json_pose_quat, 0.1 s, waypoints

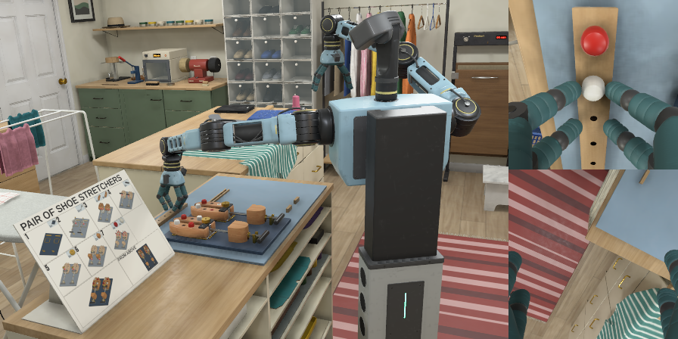R 464 58 1296, 1 1 -100, 0 100 1, 112, tips 19 -66 131, 19 66 131, -19 66 131, -19 -66 131. L 347 673 919, -12 7 -99, -47 -88 0, 18, tips 18 17 132, 19 -17 131, -19 -17 131, -19 17 131. Base. Camera -1408 498 1605, 95 -7 -31, -9 -99 -5
{"right": {"position": [0.464, 0.058, 1.296], "rotation": [0.007, 0.000, 1.000, 0.005], "gripper": 0.112, "thumb": [0.019, -0.066, 0.131], "index": [0.019, 0.066, 0.131], "middle": [-0.019, 0.066, 0.131], "ring": [-0.019, -0.066, 0.131]}, "left": {"position": [0.347, 0.673, 0.919], "rotation": [0.018, -0.968, 0.243, 0.067], "gripper": 0.018, "thumb": [0.018, 0.017, 0.132], "index": [0.019, -0.017, 0.131], "middle": [-0.019, -0.017, 0.131], "ring": [-0.019, 0.017, 0.131]}, "base": [0.000, 0.000, 0.000]}

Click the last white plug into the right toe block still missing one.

{"right": {"position": [0.463, 0.058, 1.296]}, "left": {"position": [0.347, 0.674, 0.918], "gripper": 0.001, "thumb": [0.018, 0.013, 0.131], "index": [0.019, -0.014, 0.131], "middle": [-0.019, -0.014, 0.131], "ring": [-0.019, 0.014, 0.131]}}
